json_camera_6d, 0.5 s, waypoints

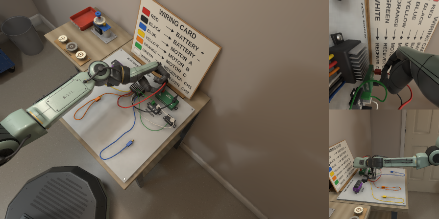R 5 -86 769, 72 58 36, 54 -81 22, 0, tips 23 47 128, 26 60 130, 8 52 87, -14 49 77. Base. Camera 717, 9 -43 -90
{"arm": {"position": [0.005, -0.086, 0.769], "rotation": [-0.423, -0.040, 0.905, 0.544, -0.810, 0.219], "gripper": 0.000, "thumb": [0.023, 0.047, 0.128], "index": [0.026, 0.060, 0.130], "middle": [0.008, 0.052, 0.087], "ring": [-0.014, 0.049, 0.077]}, "base": [0.000, 0.000, 0.000]}

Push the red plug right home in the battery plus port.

{"arm": {"position": [0.004, -0.079, 0.779], "rotation": [-0.423, -0.040, 0.905, 0.544, -0.810, 0.218], "gripper": 0.000, "thumb": [0.025, 0.070, 0.114], "index": [0.030, 0.040, 0.114], "middle": [0.008, 0.052, 0.079], "ring": [-0.014, 0.050, 0.071]}, "base": [0.000, 0.000, 0.000]}
